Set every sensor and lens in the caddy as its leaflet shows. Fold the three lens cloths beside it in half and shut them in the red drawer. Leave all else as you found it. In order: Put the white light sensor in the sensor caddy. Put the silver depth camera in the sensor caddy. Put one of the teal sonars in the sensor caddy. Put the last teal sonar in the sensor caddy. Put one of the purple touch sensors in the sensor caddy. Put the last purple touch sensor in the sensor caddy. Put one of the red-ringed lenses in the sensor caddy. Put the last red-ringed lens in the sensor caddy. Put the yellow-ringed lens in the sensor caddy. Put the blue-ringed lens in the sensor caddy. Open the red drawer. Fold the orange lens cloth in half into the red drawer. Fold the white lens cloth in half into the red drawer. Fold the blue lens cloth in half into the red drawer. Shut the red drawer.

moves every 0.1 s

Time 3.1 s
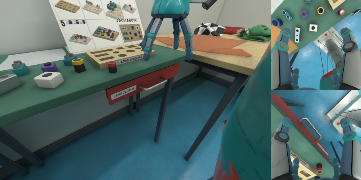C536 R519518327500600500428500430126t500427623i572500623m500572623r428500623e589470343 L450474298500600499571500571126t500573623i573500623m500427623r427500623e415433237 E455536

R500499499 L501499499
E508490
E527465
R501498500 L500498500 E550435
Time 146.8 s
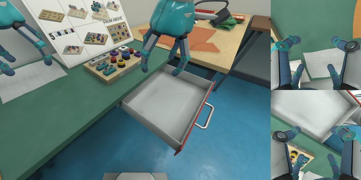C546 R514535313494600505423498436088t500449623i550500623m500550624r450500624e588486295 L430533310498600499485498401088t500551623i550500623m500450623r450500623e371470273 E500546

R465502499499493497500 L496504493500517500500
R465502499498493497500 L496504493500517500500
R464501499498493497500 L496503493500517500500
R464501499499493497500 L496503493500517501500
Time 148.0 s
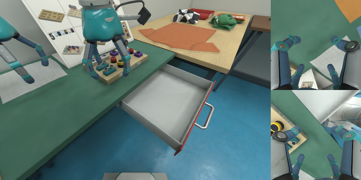C546 R483537312504600500438502421088t500449623i550500623m500550624r450500624e552483297 L427537305497600500439498421088t500551623i550500623m500450623r450500623e367470269 E500546

hold
B500500505
B500500516
B500500529
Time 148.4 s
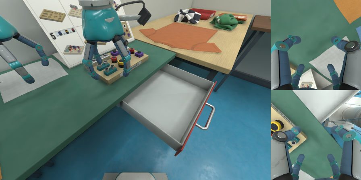C546 R483538312504600500438502421088t500449623i550500623m500550624r450500624e552483296 L427537305497600500439498421088t500551623i550500623m500450623r450500623e367470268 E500546

R499498498 B500501540
L499499498 B500502550
R499499500 B500504558
B500505565
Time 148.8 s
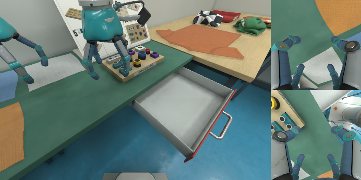C546 R483538312504600500438502421088t500449623i550500623m500550624r450500624e552484297 L427537304497600500439498421088t500551623i550500623m500450623r450500623e367471269 E500546

B501507570
B501510573
L499499500 B500512574
B499515572
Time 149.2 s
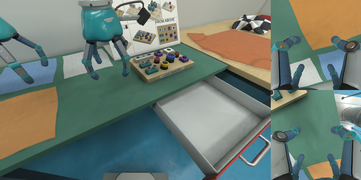C546 R483538312504600500438502421088t500449623i550500623m500550624r450500624e552483297 L426537304497600500439498421088t500551623i550500623m500450623r450500623e367470268 E500546

B499518570
R499499500 B500520567
B499523561
B499525552
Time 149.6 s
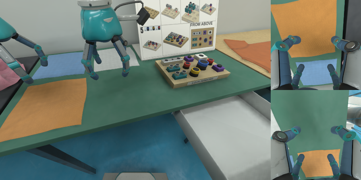C546 R483538312504600500438503421088t500449623i550500623m500550624r450500624e552483297 L426537304497600500439498421088t500551623i550500623m500450623r450500623e367470268 E500546

B498528547
L499499500 B498530538
B497532527
B496533517
